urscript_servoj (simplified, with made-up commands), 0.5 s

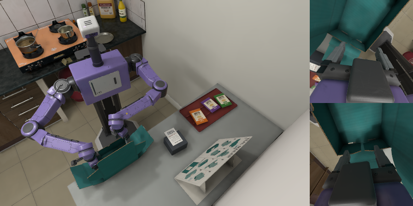R joints 70 57 106 104 -65 -110 -16, 499 -256 88, 1 0 -100, 99 12 1, 75. L joints 88 10 93 90 -56 -112 54, 445 -58 145, 1 -1 -100, -89 -46 -1, 94. Torso joints 752. Base. Camera 1041 -155 1215, -54 31 -78, 50 87 -1
right: servoj([1.2201, 0.9979, 1.8443, 1.8115, -1.1375, -1.9277, -0.2769])
right: rq_move(51)
left: servoj([1.5330, 0.1697, 1.6211, 1.5711, -0.9732, -1.9612, 0.9510])
left: rq_move(0)
set_torso([0.752])
set_base([0.000, 0.000, 0.0000])

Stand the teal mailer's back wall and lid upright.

right: servoj([1.2028, 0.9810, 1.8378, 1.7756, -1.1528, -1.9149, -0.3014])
right: rq_move(50)
left: servoj([1.6354, 0.5586, 1.5331, 1.8377, -0.9120, -1.8886, 1.4698])
set_base([0.000, 0.000, -0.0003])
